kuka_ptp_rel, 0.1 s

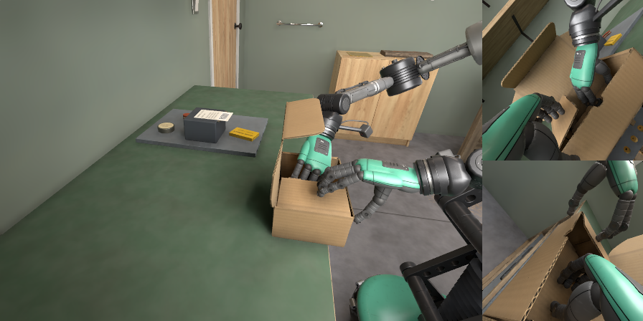R joints 51 33 -63 90 69 -51 -51, 516 -26 20, 31 -1 -95, 4 100 0, 30, tips 15 25 124, 21 69 126, 4 70 125, -13 70 121, -27 72 110. L joints 8 38 -37 128 -11 -52 33, 463 95 86, 50 2 -87, -80 40 -45, 71, tips 15 -4 125, 21 -89 125, 4 -90 125, -12 -89 122, -27 -91 108. Torso joints 282. Base. Camera 620 532 425, 9 -85 -51, -99 -11 2

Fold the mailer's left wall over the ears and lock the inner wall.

R: GRIP(33.1)
L: PTP_REL {A1 2.98, A2 -0.20, A3 -1.30, A4 -0.91, A5 4.24, A6 -3.00, A7 -3.12}
L: GRIP(69.9)
